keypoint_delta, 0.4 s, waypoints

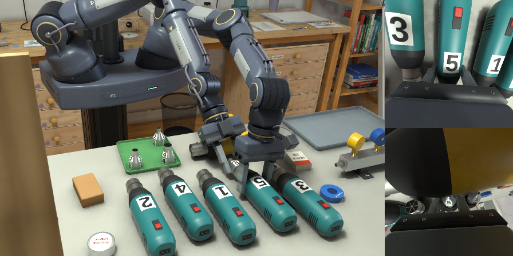R 128 546 804, 38 71 -60, 90 -14 40, 35. L 162 547 727, -8 98 -17, -91 -14 -40, 55. Camera 574, 2 48 88, 100 -4 0

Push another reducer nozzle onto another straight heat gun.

R500500500486502494513498506 L500500501490498495510502504
